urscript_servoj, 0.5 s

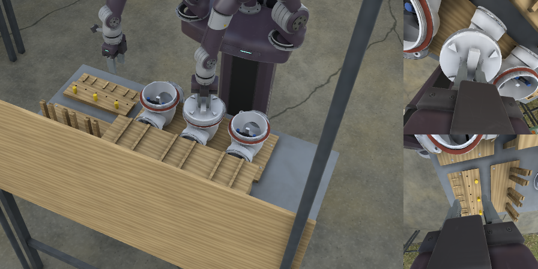R joints 34 8 49 94 0 29 -124, 337 -377 238, -1 0 -100, 100 0 -1, 50. L joints -37 24 39 99 1 17 57, 332 -16 186, 0 -1 -100, 38 -93 1, 20. Torso joints 832. Base. Camera 1574 491 1559, -61 -25 -76, -41 91 3
servoj([0.5961, 0.1474, 0.8587, 1.6430, -0.0031, 0.5012, -2.1666]) # right
rq_move(119) # right
servoj([-0.6405, 0.4214, 0.6807, 1.7314, 0.0252, 0.3041, 1.0027]) # left
rq_move(202) # left
set_torso([0.832])
set_base([0.000, 0.000, 0.0000])

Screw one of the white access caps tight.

servoj([0.5968, 0.1459, 0.8594, 1.6446, -0.0026, 0.5001, -2.1678]) # right
servoj([-0.6443, 0.4133, 0.6898, 1.7358, 0.0045, 0.2891, -0.0909]) # left
rq_move(255) # left
set_base([0.000, 0.000, -0.0001])
